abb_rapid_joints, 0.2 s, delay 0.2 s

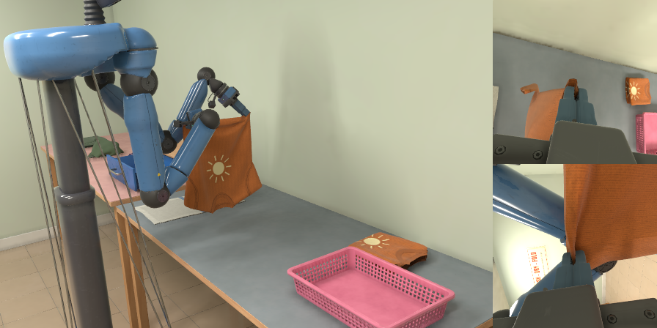R joints -10 -4 141 70 -88 41, 356 46 432, 10 97 -21, 12 -22 -97, 4. L joints -9 33 116 14 -107 21, 630 72 438, 59 -34 -73, -9 -93 36, 4. Torso joints 773. Base. Camera -444 -1690 759, 50 83 -25, 85 -53 -6
T_ROB_R: MoveAbsJ [-9.8,-4.0,140.8,70.4,-88.2,40.6], vmax, fine, tool0;
T_ROB_R: g_MoveTo 4.0;
T_ROB_L: MoveAbsJ [-9.4,32.5,115.9,14.5,-106.8,20.7], vmax, fine, tool0;
T_ROB_L: g_MoveTo 4.2;
Set_torso [773.0];
Set_base [0.0,0.0,0.0];

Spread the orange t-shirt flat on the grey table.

T_ROB_R: MoveAbsJ [-9.8,-4.0,140.9,70.4,-88.1,40.6], vmax, fine, tool0;
T_ROB_R: g_MoveTo 0.0;
T_ROB_L: MoveAbsJ [-9.4,32.5,116.0,14.4,-106.8,20.7], vmax, fine, tool0;
T_ROB_L: g_MoveTo 5.7;
Set_base [-0.2,-0.4,0.0];
